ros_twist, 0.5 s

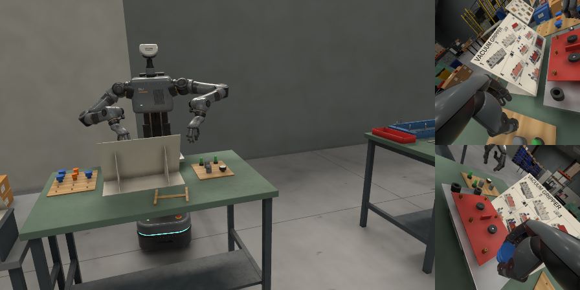R 513 -158 150, 1 0 -100, 76 64 1, 33, tips 17 22 123, 26 72 124, 6 72 124, -14 42 56. L 602 252 183, 1 0 -100, -82 58 -1, 38, tips 17 -20 124, 26 -74 125, 6 -74 125, -13 -41 66. Base. Camera 2417 166 692, -95 12 -29, 13 99 -4

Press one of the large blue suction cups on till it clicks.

right_twist: {linear: {x: -0.048, y: 0.220, z: 0.012}, angular: {x: 0.00, y: 0.00, z: -0.09}}
right_gripper: {position: 0.018}
right_thumb: {thumb_x: 0.000, thumb_y: 0.000, thumb_z: 0.000}
right_index: {index_x: 0.000, index_y: 0.000, index_z: 0.000}
right_middle: {middle_x: 0.000, middle_y: 0.000, middle_z: 0.000}
right_ring: {ring_x: 0.000, ring_y: 0.000, ring_z: 0.000}
left_twist: {linear: {x: 0.000, y: 0.000, z: 0.000}, angular: {x: 0.00, y: 0.00, z: 0.00}}
left_gripper: {position: 0.038}
left_thumb: {thumb_x: 0.000, thumb_y: 0.000, thumb_z: 0.000}
left_index: {index_x: 0.000, index_y: 0.000, index_z: 0.000}
left_middle: {middle_x: 0.000, middle_y: 0.000, middle_z: 0.000}
left_ring: {ring_x: 0.000, ring_y: 0.000, ring_z: 0.000}
cmd_vel: {linear: {x: 0.000, y: 0.000}, angular: {z: 0.000}}
